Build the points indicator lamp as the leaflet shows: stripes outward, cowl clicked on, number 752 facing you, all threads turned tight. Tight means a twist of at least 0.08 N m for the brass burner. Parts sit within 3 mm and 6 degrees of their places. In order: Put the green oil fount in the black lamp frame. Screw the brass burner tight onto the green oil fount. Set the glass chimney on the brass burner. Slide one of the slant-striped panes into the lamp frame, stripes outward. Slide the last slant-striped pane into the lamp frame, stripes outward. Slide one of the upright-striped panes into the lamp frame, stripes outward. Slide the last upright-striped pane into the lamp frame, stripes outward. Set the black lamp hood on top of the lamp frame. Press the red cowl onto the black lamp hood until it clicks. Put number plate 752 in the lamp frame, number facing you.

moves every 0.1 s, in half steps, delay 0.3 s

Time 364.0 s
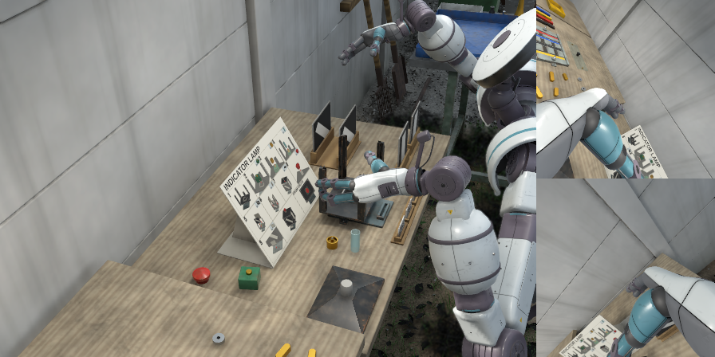C535 R559714738439530427438539568119t521486652i530630654m506630655e683768795 L531704553455524586583476550119t521513652i530370654m506370654e611791486

hold
R500496500 L500496500
R500488500e503486501 L500490500e508486493
R502478499e506474500 L502478499e513472489
R502468499e509464501 L504468499e516462491
R502460499e509456501 L502460499e514456491
R501452502e507446502 L500452500e511446490
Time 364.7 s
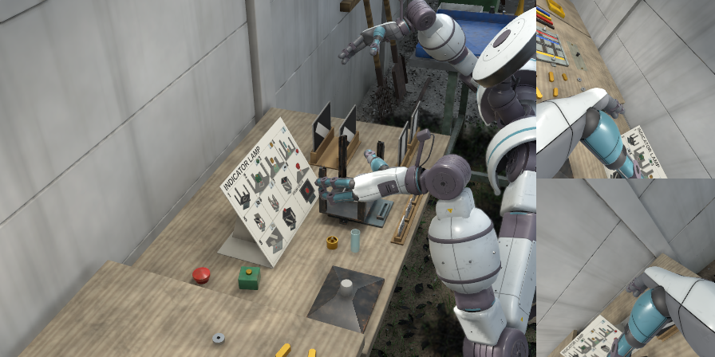C535 R559711738439530427438539568119t521486652i530630654m506630655e683766795 L531701553455524586583476550119t521513652i530370654m506370654e612787485

R500444500500500500500e508438504 L500444500e508438487
R500440500e506432506 L500440500501500502500e506434486
R502444499e506440504 L502444499e505442488
R502456499e504452501 L502456499e504454494
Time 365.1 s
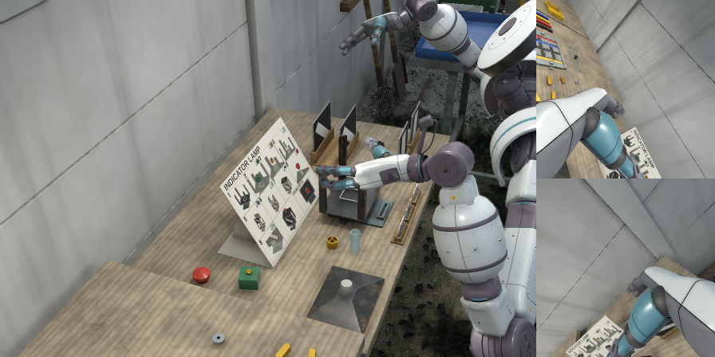C535 R559701738439530427438539568119t521486652i530630654m506630655e685754795 L531692553455524586583476550119t521513652i530370654m506370654e614776482

R500462500e504460499 L500462500e506460498
R498460501e504458499 L498460501e504456499
R500454500501500502500e504452501 L500454500e503452497
R500454500e504454501 L502454499e503452497
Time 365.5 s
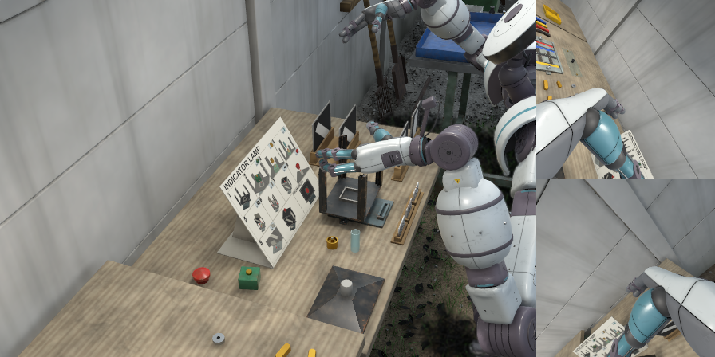C535 R560691737439530427438539568119t521486652i530630654m506630655e686743796 L531681552455523586583477550119t521513652i530370654m506370654e615766481

R502458499e504456499 L502458499e504456499
R500454500e504454499 L500456500e504454499
R500452500e504450501 L500454500e504452499
R500454500e504452499 L500454500e506454498
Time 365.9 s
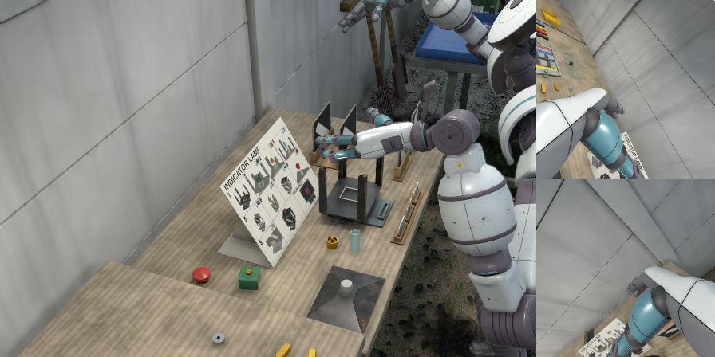C535 R560682737439530427437538568119t521486652i530630654m506630655e687734796 L532672552455523586583477550119t521513652i530370654m506370654e616756480

R502456499e506454498 L502456499e506456500
R502454499e506452498 L502454499e505454503
R503452501e506448498 L502452499e507452502
R500452500e506448498 L500452500e507450502
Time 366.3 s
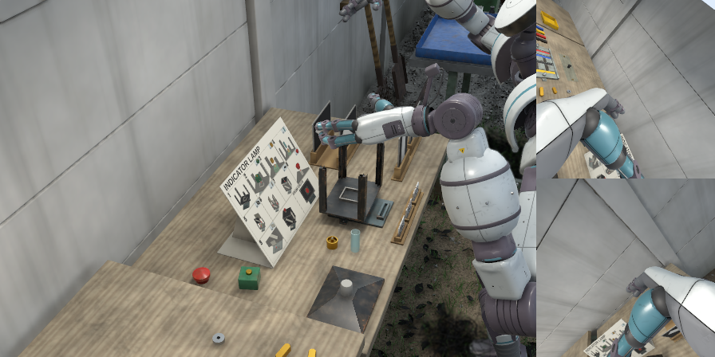C535 R560672737439529427437539568119t521486652i530630654m506630655e687724796 L532663552455523586583477550119t521513652i530370654m506370654e617746480

R500450500e506448498 L500450500e507450502
R500452500e508448498 L500454500e509452503
R501454502e510448497 L500454500e511452503
R500460500e511452494 L500460500e514456504
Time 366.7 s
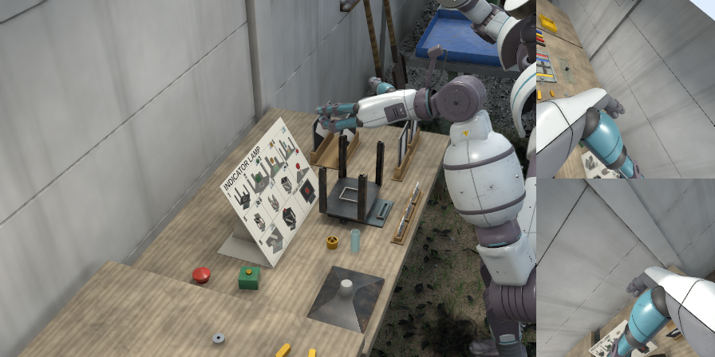C535 R560662737439529427437538568119t521486652i530630654m506630655e688713795 L532652552455523586583477550119t521513652i530370654m506370654e618736481

R498470501e510458493 L498468501e515464508
R496484501e510468493 L496482501e518474509
R494496502499502498500e507480496 L494496502499500498500e512484505
R496504501 L494504500
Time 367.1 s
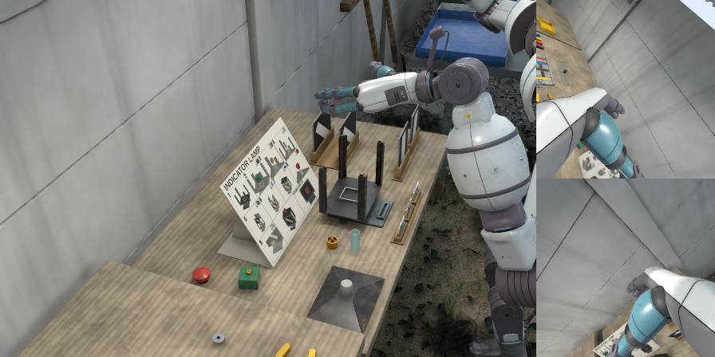C535 R560654737439529427437538568119t521486652i530630654m506630655e690703794 L532644552455523586583477550119t521513652i530370654m506370654e621727482

R498502501
R500496500500500500500
hold
R502496499
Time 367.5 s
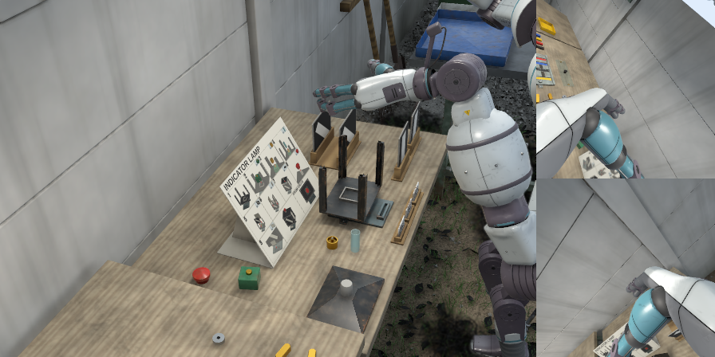C535 R559655738439530427438540568119t521486652i530630654m506630655e691702793 L530645553455524586583476550119t521513652i530370654m506370654e622726483

hold
B498504497
B496510492
B494517486
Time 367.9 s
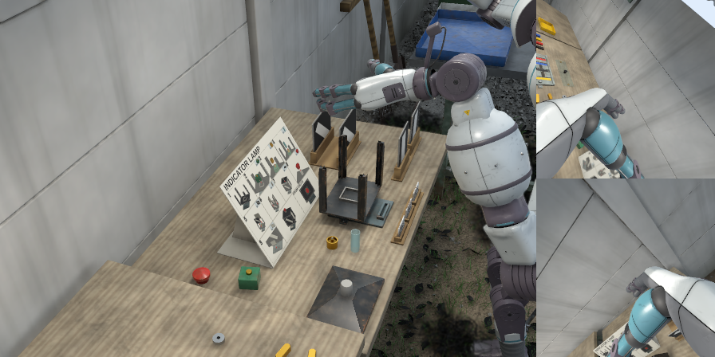C535 R559654738439530427438540568119t521486652i530630654m506630655e691701794 L531644552455524586583476550119t521513652i530370654m506370654e622726482

L504498492500500500500 B491523482
B489529479
B488533476
B487536473
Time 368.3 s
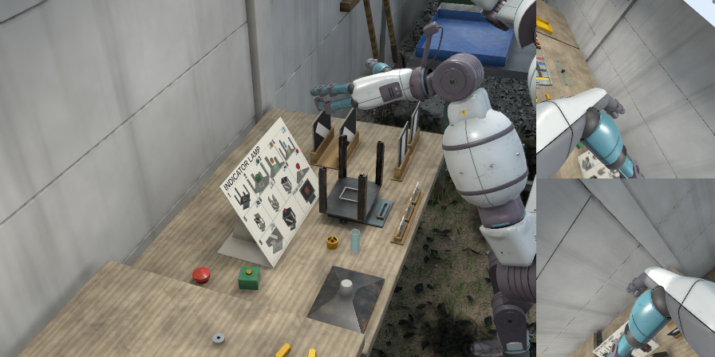C535 R564654736436530429440540570119t521486652i530630654m506630655e698701787 L529644552458524587585476547119t521513652i530370654m506370654e618725478

B486537471
B486537471
B487536472
B488534474
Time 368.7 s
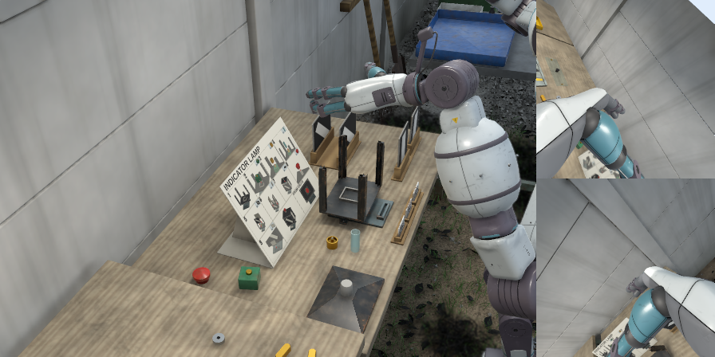C535 R575654730431530434446539574119t521486652i530630654m506630655e712701771 L527644549465524590588476541119t521513652i530370654m506370654e610725469

B489530476
B490526480
B492521484
B495515489
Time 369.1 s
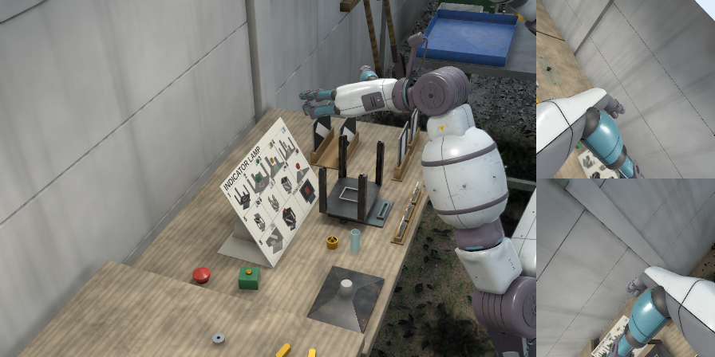C535 R585654723426530439452539578119t521486652i530630654m506630655e725701754 L523644546472524593591476534119t521513652i530370654m506370654e600725460

B497508494
hold
hold
hold
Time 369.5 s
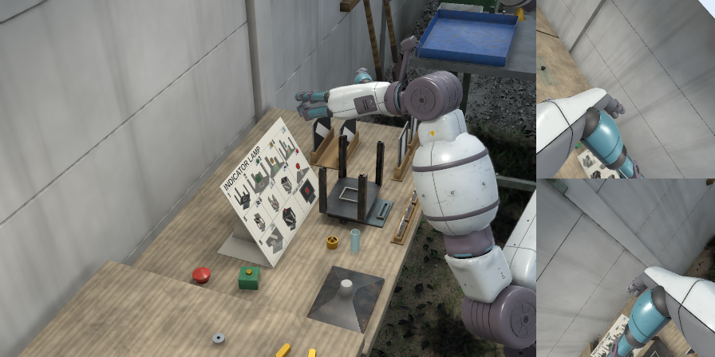C535 R590654719424530442454539580119t521486652i530630654m506630655e731701745 L522644544475524594592476531119t521513652i530370654m506370654e595725457

hold
hold
hold
hold
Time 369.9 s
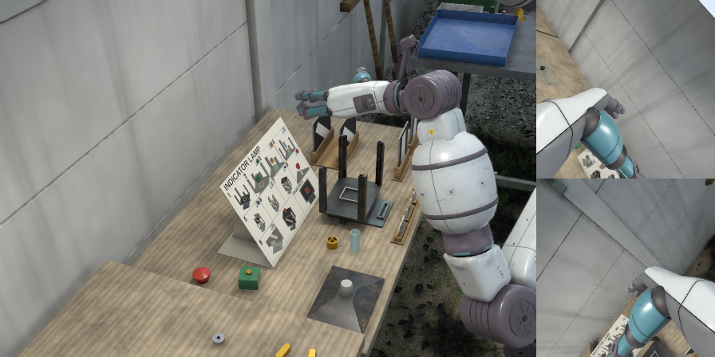C535 R590654720424530442454540580119t521486652i530630654m506630655e731701746 L522644546475524594592476531119t521513652i530370654m506370654e596725457

hold
hold
hold
Li501500500
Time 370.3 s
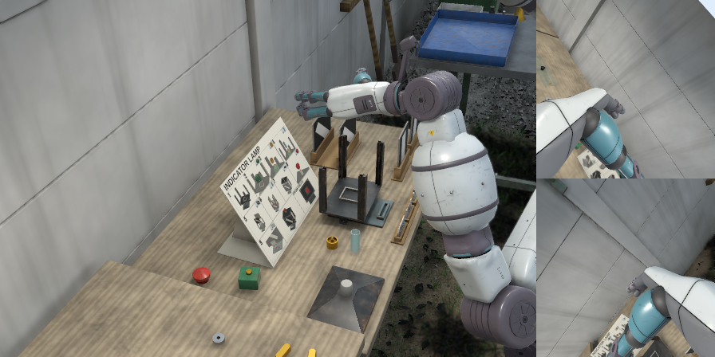C535 R590654720424530442454539580119t521486652i530630654m506630655e731701745 L522644545475524594592476531119t521513652i530370654m506370654e596725456

Li502500500m502500500
Li503500500m503500500
hold
hold
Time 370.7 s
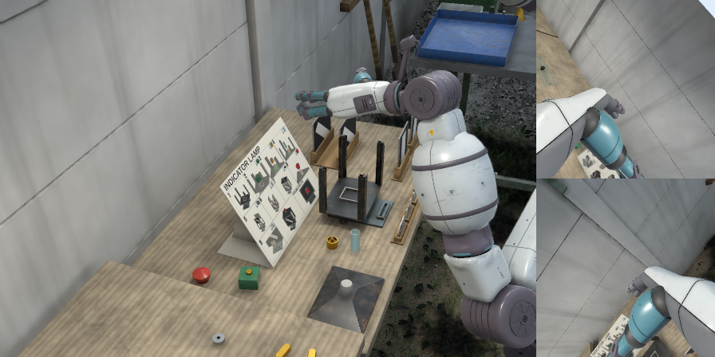C535 R590654720424530442454539580119t521486652i530630654m506630655e731701745 L522644545475524594592476531119t521514652i531371654m506370654e596725457

hold
hold
Li501500500
hold
Ri501500500
Ri502500500m502500500
Ri503500500m503500500
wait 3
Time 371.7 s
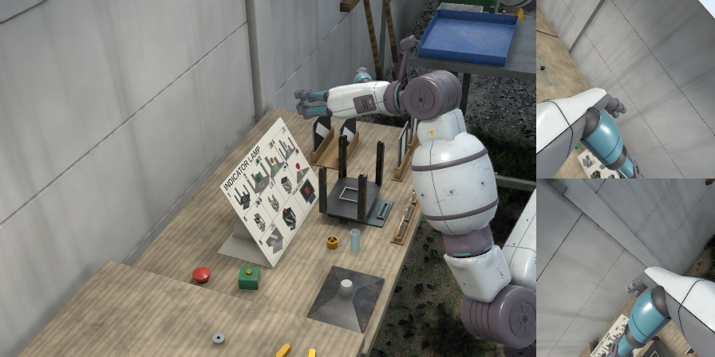C535 R590654720424530442454539580119t521486652i531629654m507630655e731701745 L522644545475524594592476531119t521514652i534371654m509370654e596725457

hold
Ri501500500
R497508502503494498500t500503501i501496501m500497500 L500510500496506500500t500497501i500504501m500503500
R491524505513486495500t500505502i500495502 L501528497486514504500t500495501i500505501
R484544512524474490500t500518504i499489503m500491501 L500554496474526506500t500482504i499511503m500509501
R477562516537462488500t500501500i500497500m500498500 L501576497460540512500t500499500i500503500m500502500
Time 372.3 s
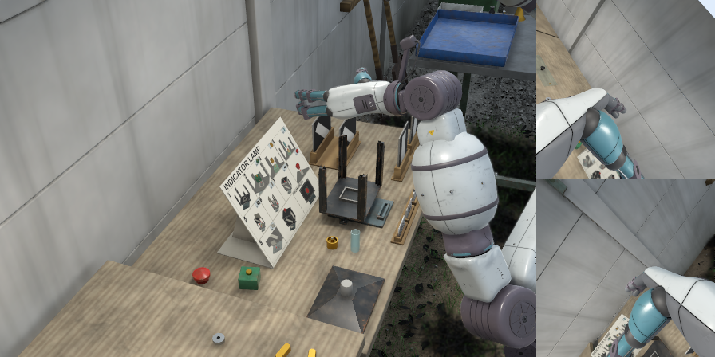C535 R590654720425531441453539579119t521487652i534628654m509630655e731701745 L522644545476525594593477530119t521513652i534372654m509370654e596725456

R471578517546454487500t500500499i500498499m500497500 L501596497452548517500t500500499i500503500m500504500
R467590519553450487500t500497498m500498499 L502610499446550523500t500502499i500500499m500503500
R465598519558450492500t500503500i500498500m500496500 L506616499445550528500t500497500i500502500m500504500
R466600518562450496500t500504500i500497500m500495500 L509618499446550534500t500495500i500503500m500504500e528516493
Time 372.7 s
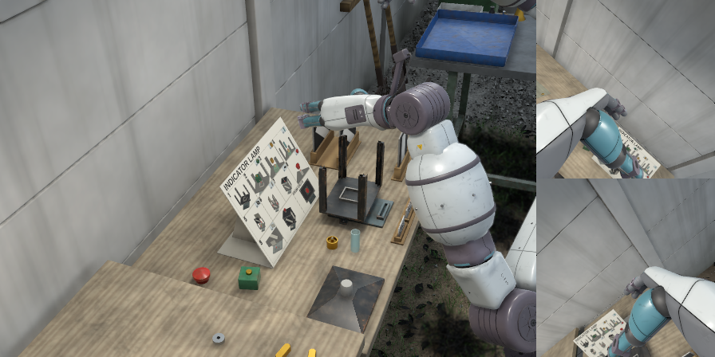C535 R586667722444551435437525574109t521494654i533621655m509624655e729699747 L523660544496548588599490510108t521506654i534379655m509376655e601727454

R468604517564454499500t500505500i500495500m500495500 L512620500451548538500m500504500
R469606514565456504500t500504500m501495500 L514622501454546544500t500496500i500503500m500504500
R470610513566458510500t500504500i500496500m501495500 L515622498457542546500t500496500m500505500
R472614512566460517500t500512501i500495501m500494500 L518624499462538550500t500496500i500502500m501505500
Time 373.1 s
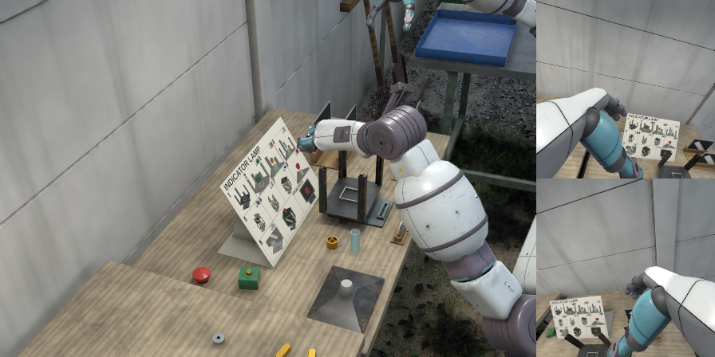C535 R580689726468579447415501552100t522498653i533618655m509619655e721702747 L525686543508578563596510475100t522502653i533382655m509381655e607731452

R475614512562466522500t500501500i501500500m500499500 L519620496468534552500i500502500
R478610513556470525500t500503500i500499500m500498500 L521616497475530552500t500498500m500502500
R483594510546476524500t500496499m500501500 L517600497482524545500i500502500
R486572508534484522500 L512580497488518535500i500499500e580554525
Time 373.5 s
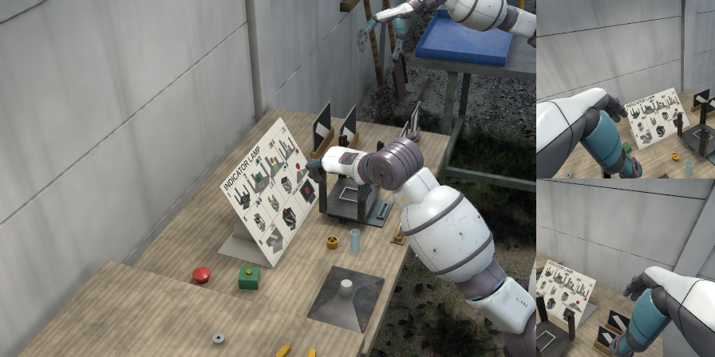C535 R574713730470593479405474520087t522506654i533613655m509613654e722709744 L527712542492592539578530445091t522497653i533385655m509387655e622742453

R491544505521492516500 L507548496492512521500t500490500i500503500m500505499e550532517
R495522503t500499500 L502522499496504509500t499500500i500499500m500501500e524514509
Lt500502500i500502500m500499500
L500502500i500501499
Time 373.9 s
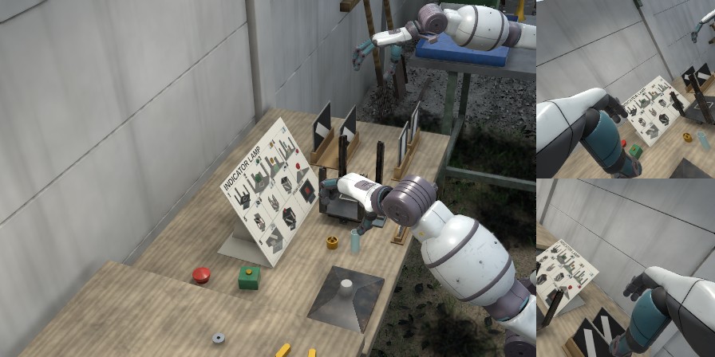C535 R571728733458591499409458499091t522503653i533613655m509614654e728715741 L529728541473591532560542432087t522495653i533386655m509388655e639754458

hold
hold
hold
L498498501500502500500
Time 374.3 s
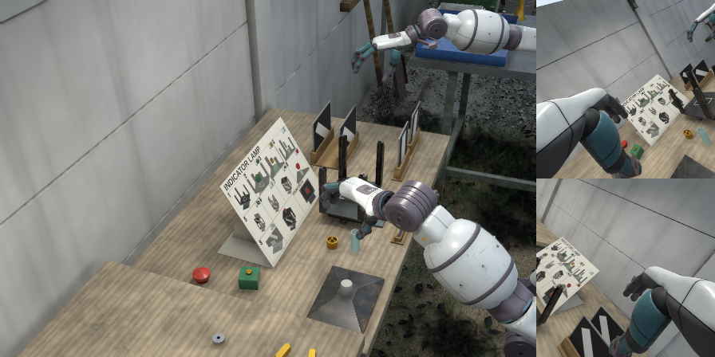C535 R570729733458591499409458499091t521502653i533613655m509614654e728715741 L529729541472591532560542432088t522496654i533388654m509388655e640754458

hold
hold
hold
hold
Rt500505500i500498500m500496500 L486514508498494501500i500502501
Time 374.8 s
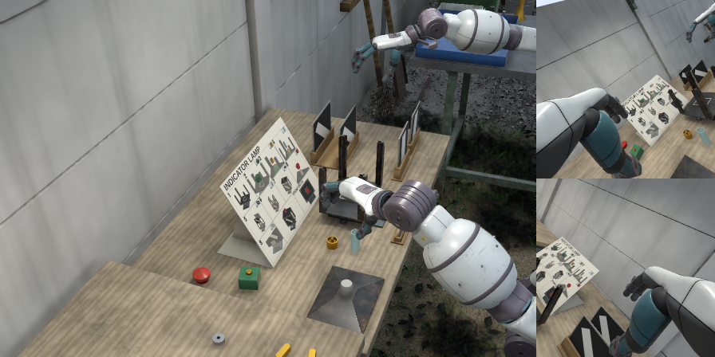C535 R570729733458591499409458499091t521502653i533613655m509614654e728715741 L529729541472591532559542431088t522496654i533388654m509388655e639754458

Rt500506500i500497500m500495500 L468530517498488501500t500494501i500505501m500503500
Rt500506500m500495500 L445550528496480500500t500499500i500502500m500501500
Rt500505500i500496500m500495500 L429564533496476500500i500499500e472532547
Rt500505500i500493500m500495500 L422570537495472503500t500489500i500504500m500506500e470542564
Rt500505500i500496500m500495500 L420574538495472503500t500501500i500501500m500501500e472548575
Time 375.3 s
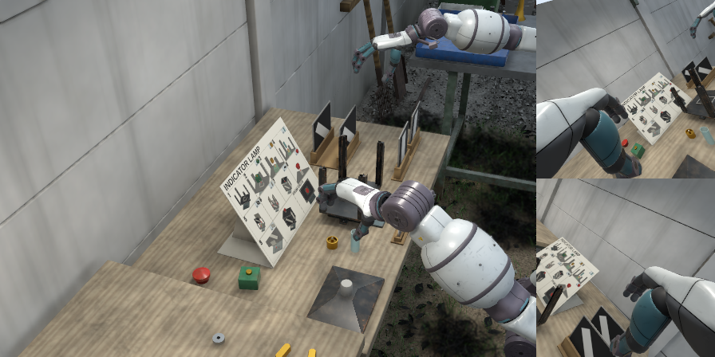C535 R571729733458591499409458499084t522507653i533611655m509610654e728715741 L525733543471591530563542435084t522494654i533391655m509389655e637755461

Rt500505500i500497500m500495500 L421570539495472503500t500500499m500502500e470546583
Rt500505500i500496500m500495500 L419572540497472502500t500496500i500503500m500504500e472546591
Rm500495500 L418572539497472502500t500502500i501500500m500501500e471542596
Rt500504500i500495500m500495500 L418574539497474499500t500499500m500501500e468538600
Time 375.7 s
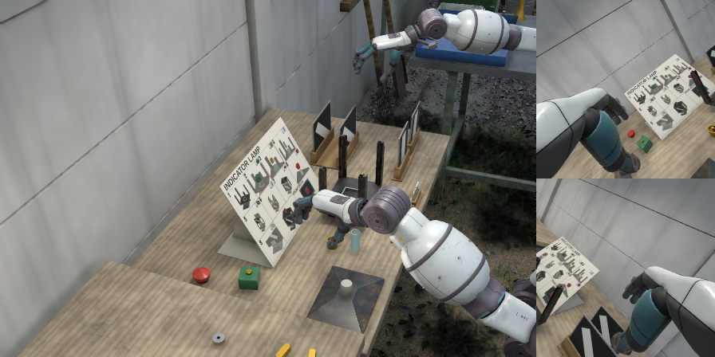C535 R570729733458591499409458499072t522512653i533606655m509604655e728715741 L508747550466592520574540446078t522490654i533393655m509392655e630764475

Rt500504500i500496500m500495500 L417574540496474493500i500499500
Ri500496500m500496500 L415572541495474484500t500501500i500501500
R500500500t500503500i500495500 L414570539494474478500t500499500m500502500
Rt500503500i500498500m500498500 L413570537494476474500t500493500i500504500m500504500
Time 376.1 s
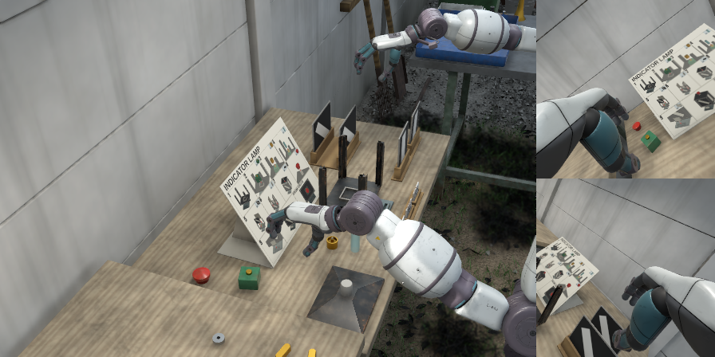C535 R570729733458591499409458499062t522517653i533601655m509598655e728715741 L492762557464593512584538460077t521491654i534393655m509393655e622771494

Rt501519498i500491499m500491498 L416568535495476473500t500498500i500501500m500501500
Rt500501500i500498500m500499500 L424562533495478473500t500501500i500499500m500498500
Rm500502500 L439550527497482476500
L455534517499486482500
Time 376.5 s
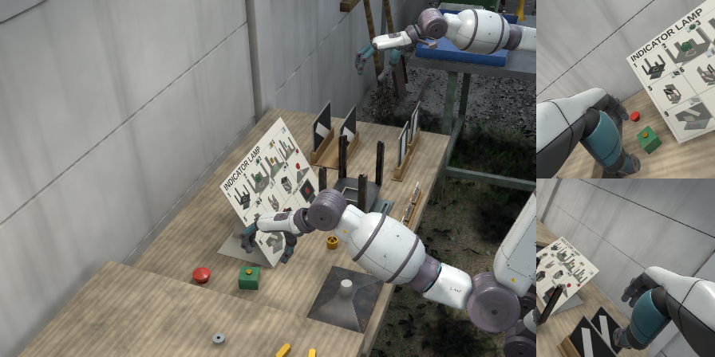C535 R570729733458591499409458499054t522521653i533596655m509594654e728715741 L474777565479598504594521475072t522487654i534395655m509396655e606770514

L477518511499492491500
L493506504
hold
hold
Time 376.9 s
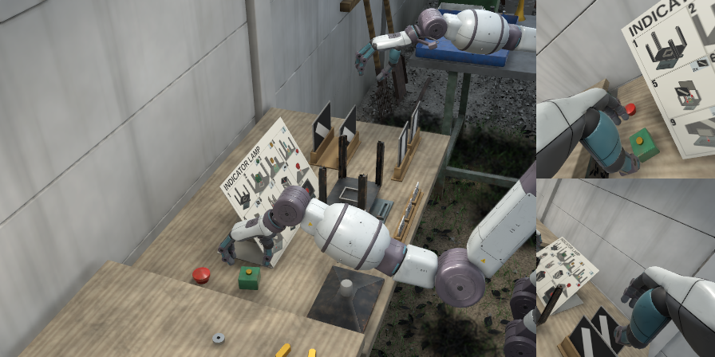C535 R570729733458591499409458499052t522522653i533594655m509594654e728715741 L463786569495600501599506486076t521490654i534394655m509393655e595765525

hold
hold
L499502498
R498500501 L499504498
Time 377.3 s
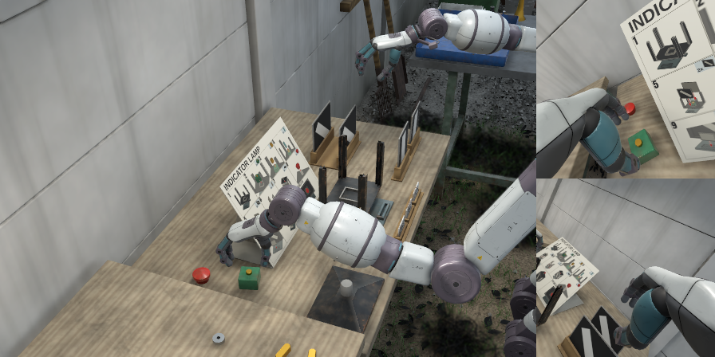C535 R571729733458591499409458499053t522522653i533594655m509595654e728715741 L463786569494600501599506487076t521490654i534394655m509393655e595765525

hold
hold
hold
L499518503i500501500m500502500
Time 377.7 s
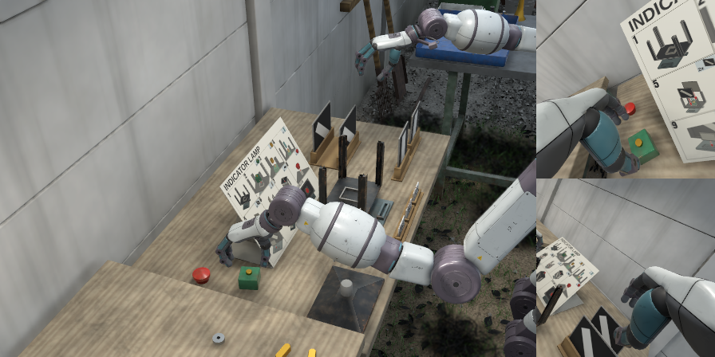C535 R570729733458591499409458499053t522522653i533594655m509595654e728715741 L463787569494600501599506487076t521490654i534394655m509393655e595765525

L500538504t500497500
L502556508499502498500t501487499i499506500m500507499
L501558509t500500499i499500500m500501500
L500554507t500503500i500500499m500499500
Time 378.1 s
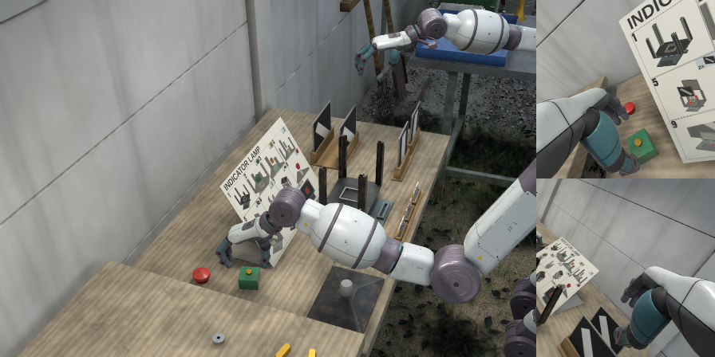C535 R570729733458591499409458499053t522522653i533594655m509595654e728715741 L463791570495600501599505486075t521490654i534394655m509395655e596765525

L500542504
L499522503i501500500
hold
hold
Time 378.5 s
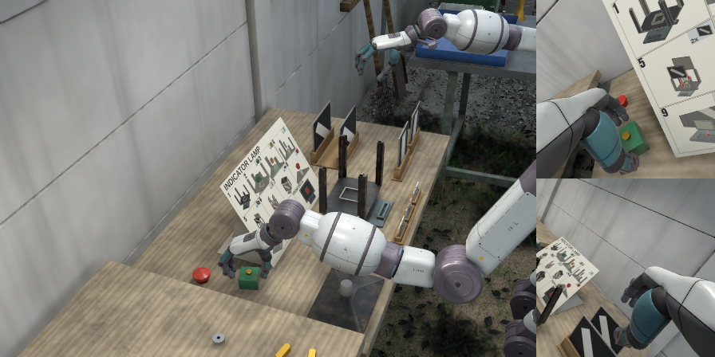C535 R570729733458591499409458499053t522522653i533594655m509595654e728715741 L463801571495600500599505486073t521489653i533396654m509396654e597767526

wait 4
L500498500
hold
hold
hold
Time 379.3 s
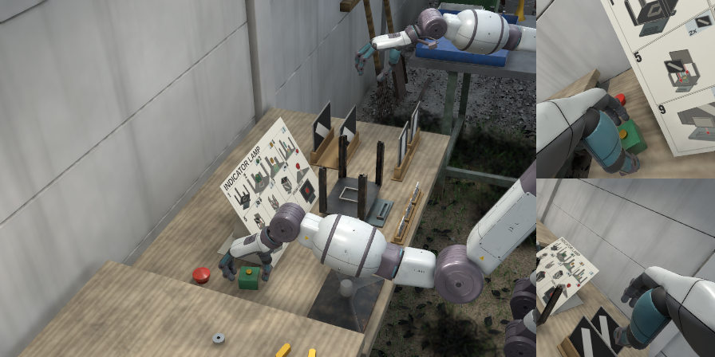C535 R570729733458591499409458499053t522522653i533594655m509595654e728715741 L463802571495600501599505486073t521489653i534396655m509395654e598767526

Lt500499500i500502500m500502500
Lt500495500i500505500m500505500
hold
Li500505500m500505500
Lt500496500i500505500m500505500
Li500505500m500505500
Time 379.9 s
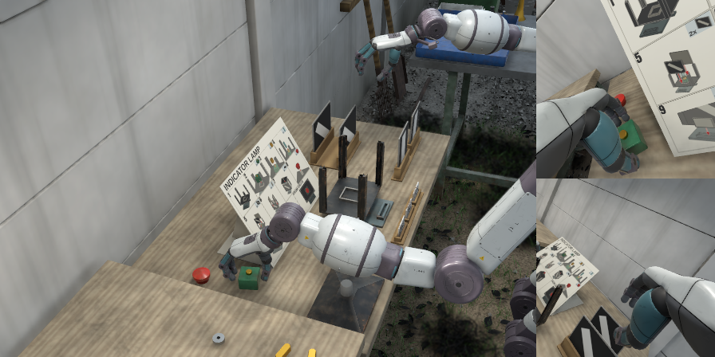C535 R570729733458591499409458499053t522522653i533594655m509595654e728715741 L463802571495600501599505486066t522486653i534399655m509399654e597767526

Lt500496500i500505500m500505500
Lt500496500i500505500m500505500
Lt500496500i500505500m500505500
Lt500501500i500501500m500501500
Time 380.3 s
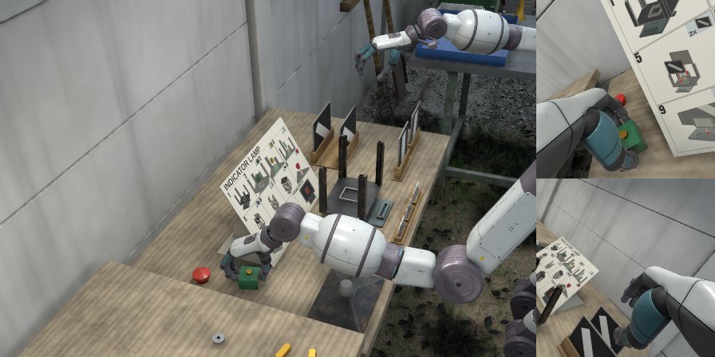C535 R570729733458591499409458499053t522522653i533594655m509595654e728715741 L463802571495600501599505486057t522482654i534405655m509405654e597767526

Lt500494499i499503499m500502499
Lt501486498i499505499m500505498
Lt501480497i499508499m500507498
Lt501482497i499508499m500507498
Lt501482497i499510498m500509498
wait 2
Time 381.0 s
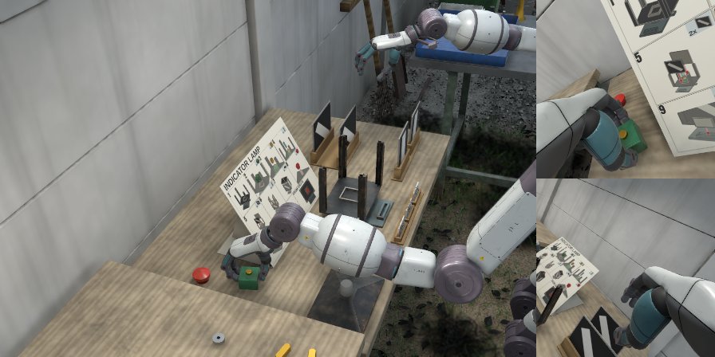C535 R570729733458591499409458499053t522522653i533594655m509595654e728715741 L463802571495600501599505486051t522479653i534408655m509408654e597767526

L503476501t501482497
L511454503
L537436508500504500500
L567436516500506500500
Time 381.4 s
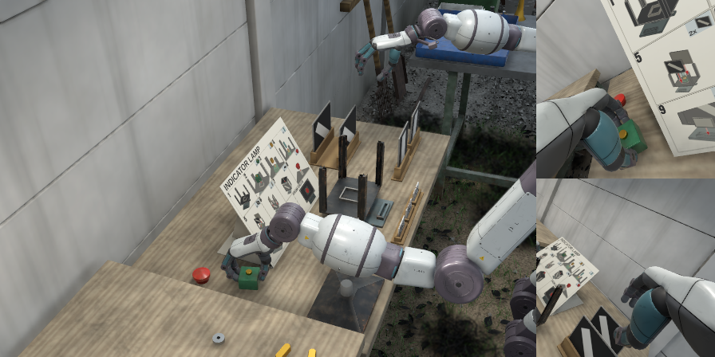C535 R570729733458591499409458499053t522522653i533594655m509595654e728715741 L463802571495600500599505486051t522479653i534408654m509408654e597767526

L582432526500508500500
L585428534502508499500
R500500500 L579426544501508497500
L574428551499508498500
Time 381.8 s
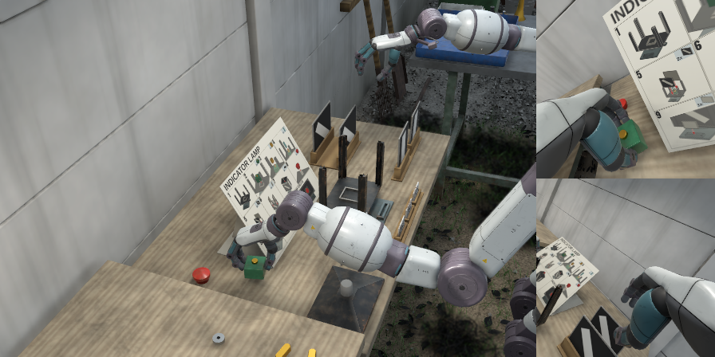C535 R570729733458591499409458499053t522522653i533594655m509595654e728715741 L472789573494600501598506483051t521480653i534409654m509408654e603769523

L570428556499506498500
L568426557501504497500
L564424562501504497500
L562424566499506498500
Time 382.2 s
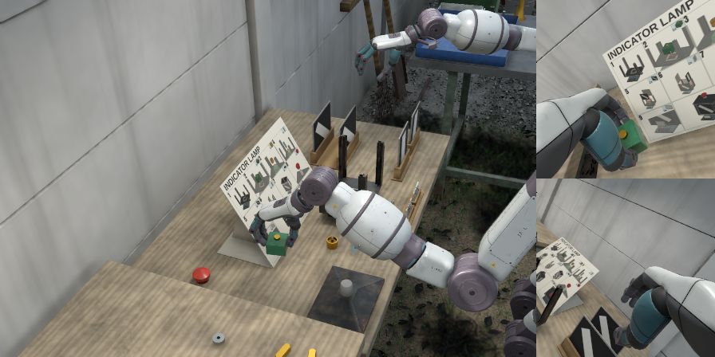C535 R570729733458591499409458499053t522522653i533594655m509595654e728715741 L488774583494600501597506477051t521480653i534409654m509408654e606772525

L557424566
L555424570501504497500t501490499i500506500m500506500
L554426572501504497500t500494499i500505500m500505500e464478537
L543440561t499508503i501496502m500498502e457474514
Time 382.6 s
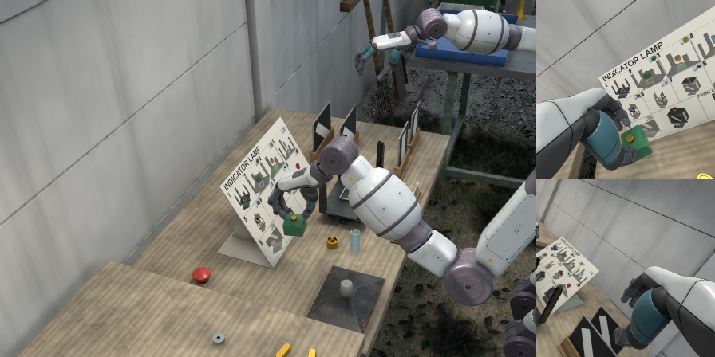C535 R570729733458591499409458499053t522522653i533594655m509595654e728715741 L501759595494600501597506475028t522465651i533417653m509416652e605771532

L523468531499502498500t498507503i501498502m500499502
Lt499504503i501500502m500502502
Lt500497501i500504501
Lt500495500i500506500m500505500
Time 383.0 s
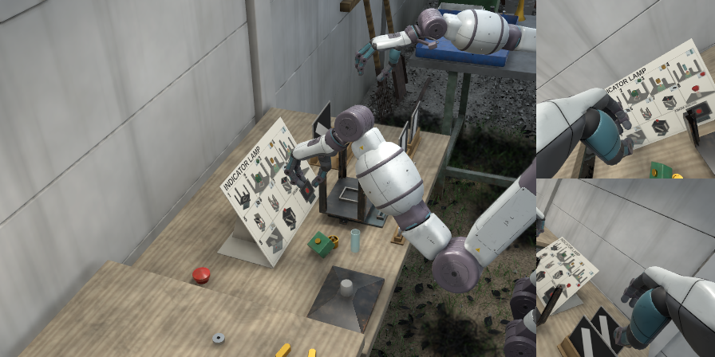C535 R570729733458591499409458499053t522522653i533594655m509595654e728715741 L511746608494600501596506473024t522463652i533418654m509418653e598768536

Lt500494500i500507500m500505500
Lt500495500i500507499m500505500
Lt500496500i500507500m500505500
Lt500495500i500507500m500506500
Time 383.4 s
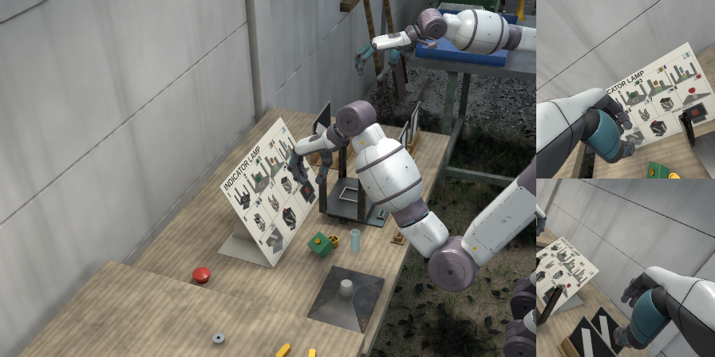C535 R570729733458591499409458499053t522522653i533594655m509595654e728715741 L511746608495600501596505472020t522462653i534422655m509422655e598767536

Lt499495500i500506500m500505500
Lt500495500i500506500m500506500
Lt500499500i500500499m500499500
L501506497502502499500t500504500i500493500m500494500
